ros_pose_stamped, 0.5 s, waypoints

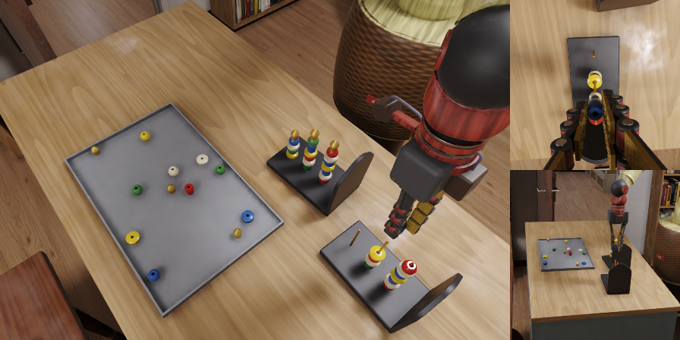R 622 150 202, 2 8 -100, -94 34 0, 17. Base. Camera 920 93 668, -46 -31 -83, -55 84 0
pose: {position: {x: 0.6219, y: 0.1504, z: 0.2016}, orientation: {x: -0.575, y: 0.817, z: 0.026, w: 0.033}}
gripper: {position: 0.0168}
base: {forward: 0.0000, left: 0.0000, turn_left: 0.000}

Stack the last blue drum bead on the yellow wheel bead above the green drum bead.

pose: {position: {x: 0.6225, y: 0.1517, z: 0.1641}, orientation: {x: -0.575, y: 0.817, z: 0.026, w: 0.033}}
gripper: {position: 0.0138}
base: {forward: 0.0000, left: -0.0002, turn_left: 0.000}
